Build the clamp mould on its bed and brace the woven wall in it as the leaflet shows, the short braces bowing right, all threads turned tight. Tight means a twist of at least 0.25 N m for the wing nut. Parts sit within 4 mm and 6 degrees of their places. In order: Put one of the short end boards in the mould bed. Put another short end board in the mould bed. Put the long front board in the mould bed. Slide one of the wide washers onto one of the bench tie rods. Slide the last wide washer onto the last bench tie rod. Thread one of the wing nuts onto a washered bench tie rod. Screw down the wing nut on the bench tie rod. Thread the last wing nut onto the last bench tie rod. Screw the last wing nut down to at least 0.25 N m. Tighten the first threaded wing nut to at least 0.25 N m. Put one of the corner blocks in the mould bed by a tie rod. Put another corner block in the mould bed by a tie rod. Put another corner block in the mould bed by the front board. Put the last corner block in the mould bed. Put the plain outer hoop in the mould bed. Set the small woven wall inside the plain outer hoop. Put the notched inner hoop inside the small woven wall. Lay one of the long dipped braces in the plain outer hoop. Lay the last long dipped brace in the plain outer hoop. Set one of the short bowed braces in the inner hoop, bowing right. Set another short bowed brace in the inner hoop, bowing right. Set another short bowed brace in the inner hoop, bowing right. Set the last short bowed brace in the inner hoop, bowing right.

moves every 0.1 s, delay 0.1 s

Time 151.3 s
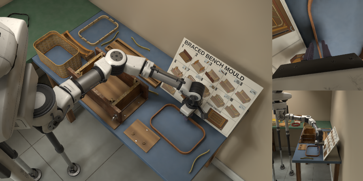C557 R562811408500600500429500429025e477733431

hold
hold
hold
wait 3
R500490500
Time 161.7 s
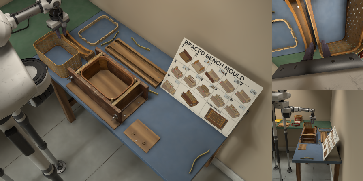C557 R396786519497600498433496426026e339722453

hold
hold
hold
hold
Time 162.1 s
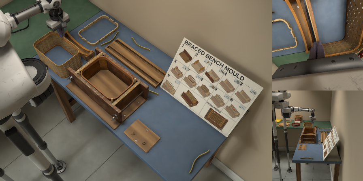C557 R396786519497600498433496426002e339722453

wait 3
R500490500
R500478500e499486498
R500465500e500478498
R500456499e501478499
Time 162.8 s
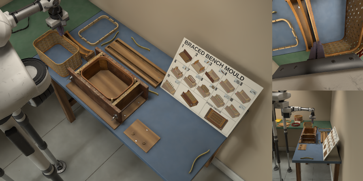C557 R396782519498600498433497426002e338719452

R501447499e502473498
R503442498e504472499
R512442492e507471500
R522447485e509472501
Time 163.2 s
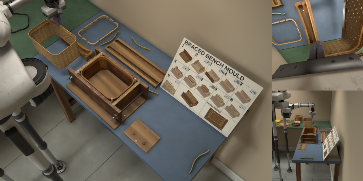C557 R397761518498600498433497426002e339709452

R534463476500501500500e510478503
R544479469e512485507
R550492465e514490510
R551498464499501500500e517491512
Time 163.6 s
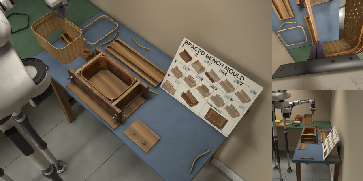C557 R410744509497600499433497426002e343699453

R551500464e521492515
R551500464e524492516
R552500464e528490517
R551500464e532490518
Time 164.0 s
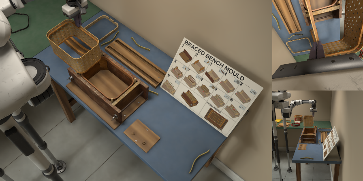C557 R432744494497600498432497426002e352695459

R551500464500501500500e535490518
R551501464e539491518
R549504466
R544508469e539511521
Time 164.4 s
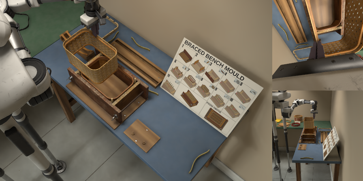C557 R453744479497600499432497427002e367691466

R530514478e528517517
R516516488
R506511496
hold
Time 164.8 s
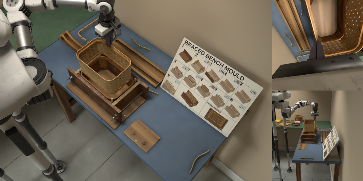C557 R467749470497600499432497427002e379695473

hold
hold
R500501500499501500500
R500502500498501501500
R500504500
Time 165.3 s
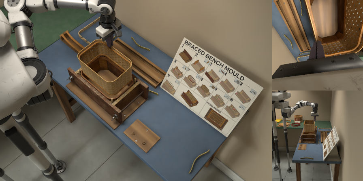C557 R468750470497600498431497427002e379696473

R500504499498500502500
R500504499
R500504500
R500505500
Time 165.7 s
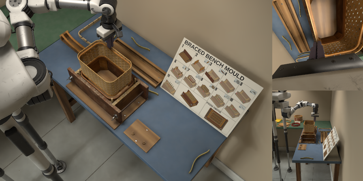C557 R468752470495600496431493428002e381697474

R500504500
R500504500
R500505500
R500505500
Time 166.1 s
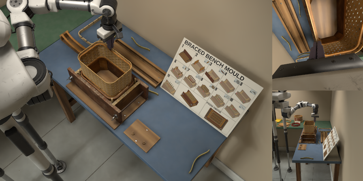C557 R468754470495600496431494428002e381698474

R500504500
R500503500
hold
hold
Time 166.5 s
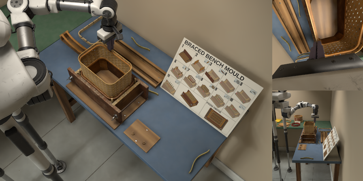C557 R468756470495600496431494428002e381699475

hold
R500514500
R500529500e500511503
R500539500e500516504
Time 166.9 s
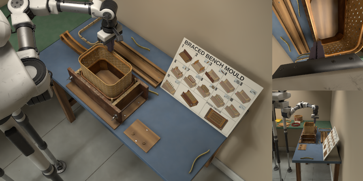C557 R468760470495600496431494428002e381700475

R500540500e501517504
R500534499
R500526499
R500518500
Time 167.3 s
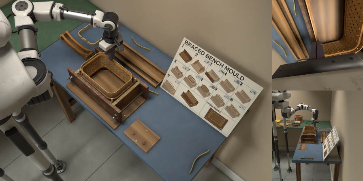C557 R468775470495600496431494428002e381707477

R500513500
R500511500
R500510500
R500506500
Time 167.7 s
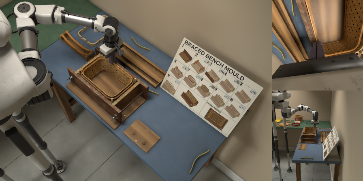C557 R468781470495600496431494428002e381711477

hold
hold
R500500500500500500514
hold
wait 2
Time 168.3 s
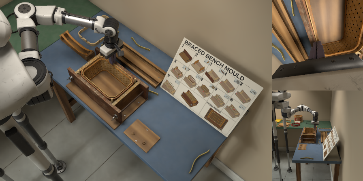C557 R468782470495600496431494428005e381711478

R500500500
hold
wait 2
R499493506500498500510
R497487514500495500500e495492498
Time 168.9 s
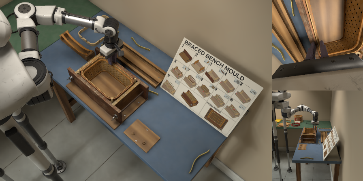C557 R468782469495600496431494428016e381711478

R494490530500488500500e491493497
R492498544501481499500e491499497
R490504553501475499500e490502497
R489506557501470499500e495505499
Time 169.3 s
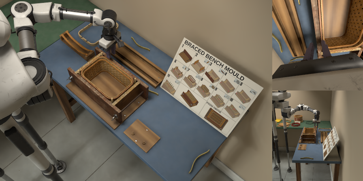C557 R465779484497600495448494415026e377710476

R489507558502466500500e498505500
R489508558502463500500e501505501
R489507558502462500500e505504502
R489507558502462500500e508506503
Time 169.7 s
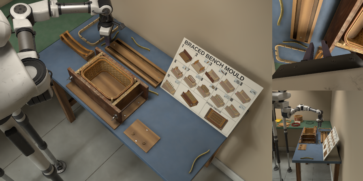C557 R461781505499600496488496401026e377712476

R490508557502463500500e514507505
R490512557502464500500e518509506
R490520553502467501500e521513506
R491529546502471501500
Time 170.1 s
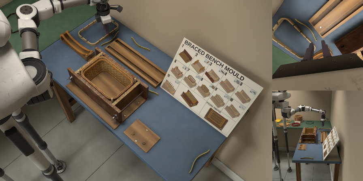C557 R456785529501600498542498409026e383715478

R495536531502477501500
R498538517502483500500
R500533506501491500500
R500524502e504509500
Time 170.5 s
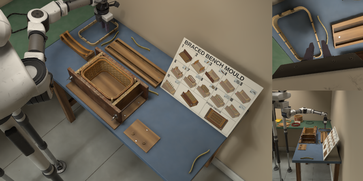C557 R453798543500600500570500429026e390724480

R501512500e504503501
R500504500501500500500
hold
hold
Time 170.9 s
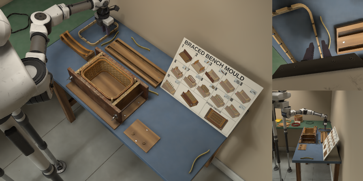C557 R453805544500600500572500431026e392726480

hold
hold
R501499499
hold
hold
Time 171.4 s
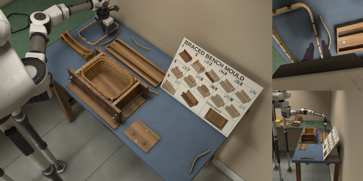C557 R453805544500600501572500431026e391726480

R501500500
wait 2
R500507500500500501500
R500513501
R500514500
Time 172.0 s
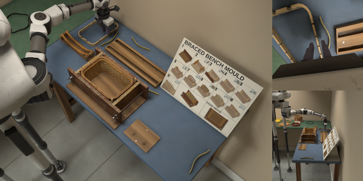C557 R453806544500600501572501431026e392727481

R499511500
R499506500
hold
hold
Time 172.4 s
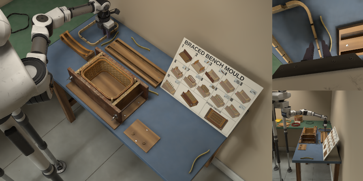C557 R453810544499600501572501431026e393730480

R500500500499500500474
hold
hold
hold
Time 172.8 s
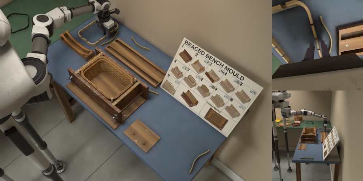C557 R453810544499600500572500431015e393730480

hold
hold
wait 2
R500489500
R500476500501499500500
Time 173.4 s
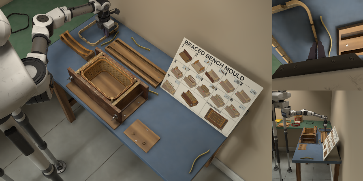C557 R453810543499600500572500431005e393730480

R500462500501496500500e494477501
R501453498500493500500e494472499
R502443494499487500500e494467498
R503439488499481500500
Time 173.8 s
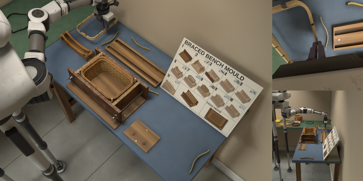C557 R453793543499600501577501437005e391722480

R506443475500475500500
R510453462500472500500e484467492
R513469450499470500500e484470491
R515485441499468500500e485476491
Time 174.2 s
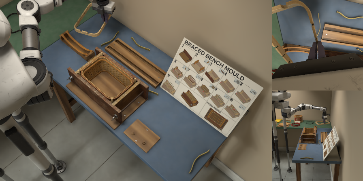C557 R457771531500600501595501469005e385707478

R516496436499466500500e487482492
R516498436499466500500e492482493
R516499435499467500500e497483494
R516499435499467500500e499495498
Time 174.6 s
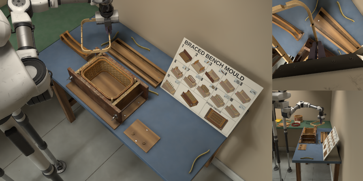C557 R463768505499600501598501517005e380698474

R517499435499469500500e502498500
R517499436499471499500e507497501
R516501436499475500500e511505505
R515503441499479500500
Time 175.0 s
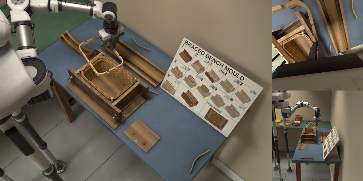C557 R470768478500600501582500558005e381695474

R512508455499485500500
R508511472500491500500
R504508486
R501503496499499499500
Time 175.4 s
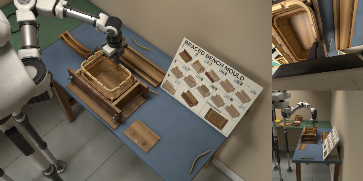C557 R474771461499600501569500572005e387696476

hold
hold
R500505500
R500511500500500501500
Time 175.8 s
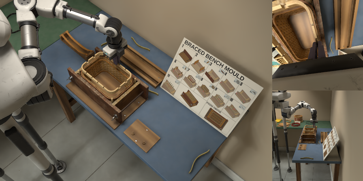C557 R474772461500600500569500573005e387697476

R500515500
R501515500
R500514499
R500511500
